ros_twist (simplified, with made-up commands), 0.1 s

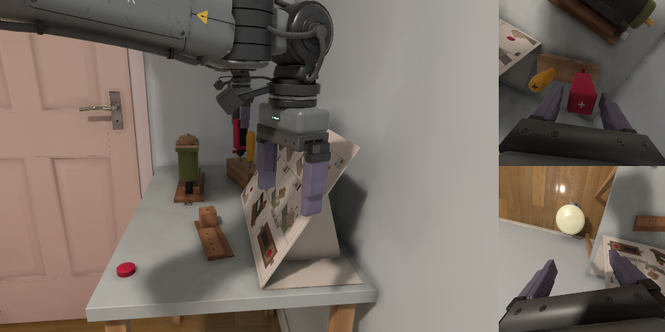R 253 -240 239, 0 0 -100, 0 100 0, 94. L 532 402 212, 0 0 -100, 7 100 0, 66. Base. Camera -11 -576 414, 49 82 -31, 86 -51 2

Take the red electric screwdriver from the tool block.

right_twist: {linear: {x: 0.000, y: 0.000, z: 0.000}, angular: {x: 0.00, y: 0.00, z: 0.00}}
right_gripper: {position: 0.094}
left_twist: {linear: {x: -0.008, y: 0.005, z: -0.127}, angular: {x: 0.00, y: 0.00, z: 0.00}}
left_gripper: {position: 0.066}
cmd_vel: {linear: {x: 0.000, y: 0.000}, angular: {z: 0.00}}
